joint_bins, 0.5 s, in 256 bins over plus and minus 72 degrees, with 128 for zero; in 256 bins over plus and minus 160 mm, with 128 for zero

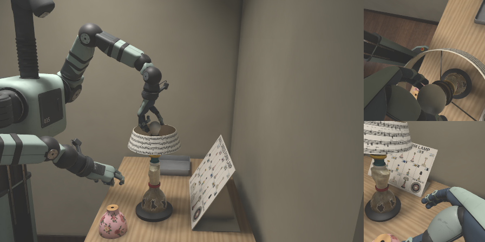R joints 90 73 72 136 25 18 -41, 397 -122 976, -11 59 -80, 99 17 0, 70, tips 13 -2 105, 20 81 106, 6 81 106, -8 34 56. L joints 150 -17 -3 94 -33 -59 -156, 494 114 1108, 49 -7 -87, 86 -13 50, 57, tips 13 -4 105, 20 -74 105, 5 -74 105, -8 -34 55. Torso joints 787. Base. Camera 779 -995 1457, -15 95 -27, 99 16 3

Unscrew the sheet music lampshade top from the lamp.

128 128 128 128 128 128 128 221 128 128 128 128 128 128 128 128 128 128 128 128 128 129 129 127 129 127 131 128 128 123 129 128 136 128 128 135 128 128 128 128 128 128 128 128
